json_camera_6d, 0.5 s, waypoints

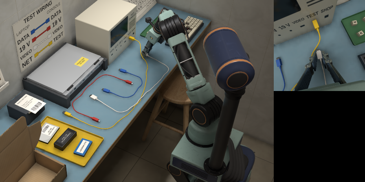R 48 -207 2280, -33 54 77, 58 -53 62, 20. Base. Camera 1412, 4 -74 -68
{"arm": {"position": [0.048, -0.207, 2.280], "rotation": [-0.746, -0.653, 0.131, 0.576, -0.534, 0.619], "gripper": 0.020}, "base": [0.000, 0.000, 0.000]}

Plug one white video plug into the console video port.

{"arm": {"position": [0.073, -0.201, 2.260], "rotation": [-0.745, -0.654, 0.130, 0.577, -0.534, 0.619], "gripper": 0.000}, "base": [0.000, 0.000, 0.000]}
